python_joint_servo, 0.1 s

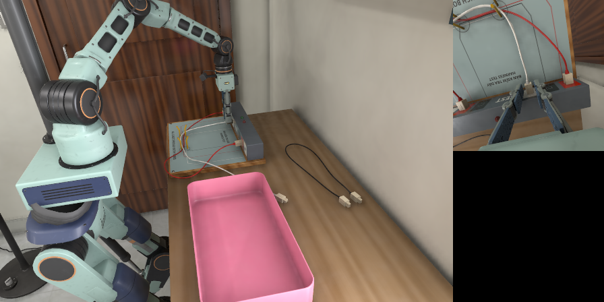R joints -65 58 -37 76 36 58 22, 467 412 75, 0 0 -100, 0 100 0, 29. Torso joints 355. Base. Camera 293 -805 621, 11 86 -50, 98 -17 -7
arm.servo_j([-1.131, 1.008, -0.641, 1.332, 0.635, 1.009, 0.381])
arm.gripper.move(0.029)
torso.move(0.355)
base.move(0.000, 0.000, 0.000)

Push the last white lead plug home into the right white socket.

arm.servo_j([-1.154, 0.925, -0.697, 1.405, 0.631, 1.044, 0.381])
torso.move(0.356)
base.move(0.000, 0.000, -0.001)
